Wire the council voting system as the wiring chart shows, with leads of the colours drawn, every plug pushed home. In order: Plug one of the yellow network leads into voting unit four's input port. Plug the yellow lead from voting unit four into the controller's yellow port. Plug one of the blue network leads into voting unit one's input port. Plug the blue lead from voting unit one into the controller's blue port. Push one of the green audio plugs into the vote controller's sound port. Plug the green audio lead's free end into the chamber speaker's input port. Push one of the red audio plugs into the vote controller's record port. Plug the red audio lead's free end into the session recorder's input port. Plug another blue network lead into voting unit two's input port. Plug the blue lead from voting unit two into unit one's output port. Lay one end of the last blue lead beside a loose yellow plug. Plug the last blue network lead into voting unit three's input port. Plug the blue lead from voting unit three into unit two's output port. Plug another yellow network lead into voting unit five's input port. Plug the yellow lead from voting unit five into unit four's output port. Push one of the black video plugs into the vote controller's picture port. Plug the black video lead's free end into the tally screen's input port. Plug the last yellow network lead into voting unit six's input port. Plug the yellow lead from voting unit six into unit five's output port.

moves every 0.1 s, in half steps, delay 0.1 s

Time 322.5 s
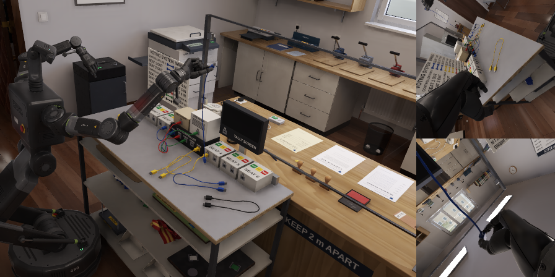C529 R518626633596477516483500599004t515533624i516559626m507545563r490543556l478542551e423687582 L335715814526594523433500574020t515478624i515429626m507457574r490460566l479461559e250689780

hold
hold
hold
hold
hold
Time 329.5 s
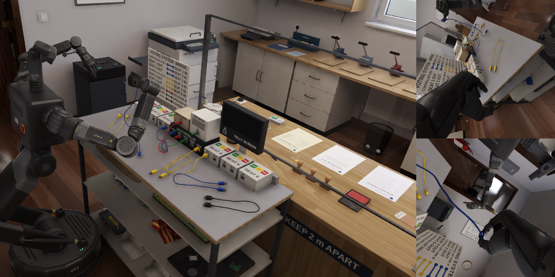C529 R425680709512518598401497513003t516534624i517558626m507545562r490543556l478542551e430722608 L334715814526594523433500574020t515478624i515429626m507457574r490460566l479461559e250689780

R465576556479520505500
R467578553479520505500
R470582550479520505500
R475586546478520504500
R480588542477520505500
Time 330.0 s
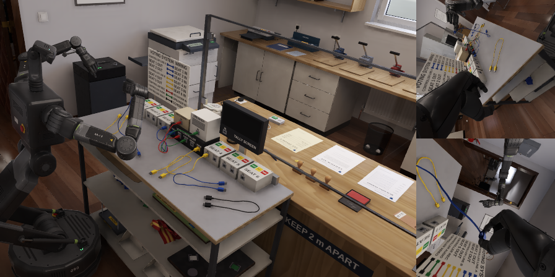C529 R418702723528537589405497531003t516534624i517559626m507545562r490543556l478542551e430724610 L334715815526594523433500574020t515478624i515429626m507457574r490460566l479461559e250689780

R485590538479524509500
R487590535479528512500
R491592530478530514500
R495592528479528512500
R496592527481528513500
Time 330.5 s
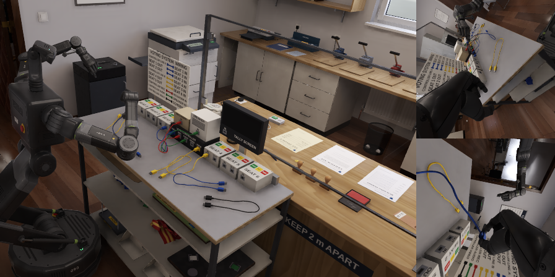C529 R416726732542556571415496553003t516534624i517559626m507545562r490543556l478542551e429728616 L334715815526594523433500574020t515478624i515429626m507457574r490460566l479461559e250689780

R498584520482524512500e493524527
R500570514486520510500e495520521
R501554508490516507500
R502534504492512504500t503519493i502481492
R502518501496506502500t502512496i500487495
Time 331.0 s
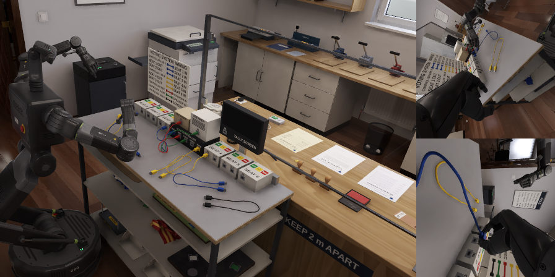C529 R416743735547567557425496566003t516534624i517559626m507545562r490543556l478542551e428733622 L334715815526594523433500574020t515478624i515429626m507457574r490460566l479461559e250689780

R501508498t502510497i500489496
hold
hold
Rt501511497i502490497
hold
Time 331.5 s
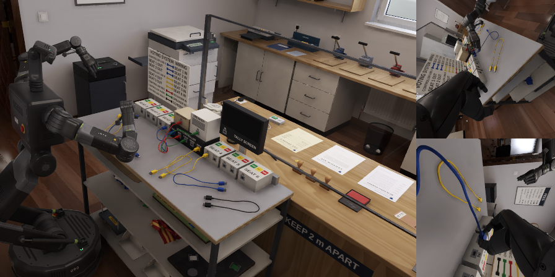C529 R416745736548568556426497567004t517533624i516559626m507545562r490543556l478542551e427734622 L334715815526594523433500574020t515478624i515429626m507457574r490460566l479461559e250689780

hold
hold
R501496496
hold
hold
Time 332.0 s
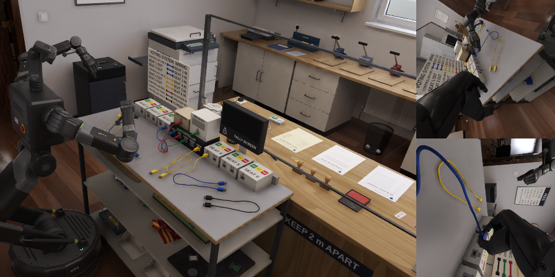C529 R416744735548568556426497567004t517533624i516559626m507545562r490543556l478542551e427733621 L334715815526594523433500574020t515478624i515429626m507457574r490460566l479461559e250689780

hold
R509512504500502500500
R516528512497504500500
R526544521496506502500
R532548530498508503500t500510497i501489496
R544542539499508502500
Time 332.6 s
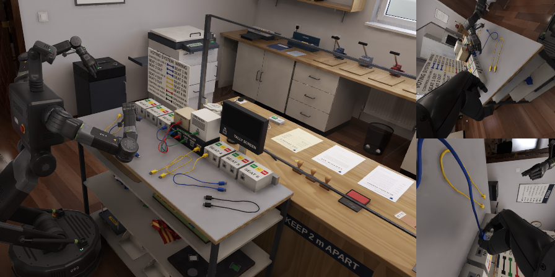C529 R421752740549570553429497570004t517533624i516559626m507545562r490543556l478542551e426736625 L334715815526594523433500574020t515478624i515429626m507457574r490460566l479461559e250689780

R547532544497508500500
R545514540t500513496i502487495m500500501
R538504532t501515495i503485494
R525496520t501518494i503483493
R513496509t500511497i501489497
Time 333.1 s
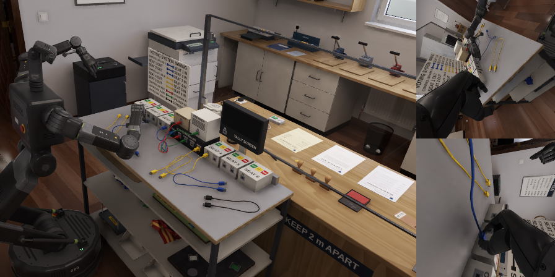C529 R432757749551571550431498572004t516533624i516558625m507545563r490543556l478542551e425736633 L334715815526594523433500574020t515478624i515429626m507457574r490460566l479461559e250689780

Ri501490497
hold
Ri502489496
hold
hold
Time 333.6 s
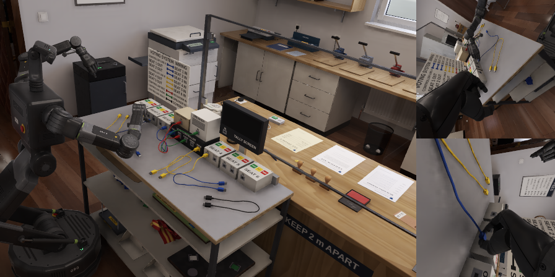C529 R432757750551570550431498572004t515533624i516559625m507545563r490543556l478542551e425736634 L334715815526594523433500574020t515478624i515429626m507457574r490460566l479461559e250689780

R508496503500498500500
R513496509500496500500
R515496510
R511498508498498499500
R510496507
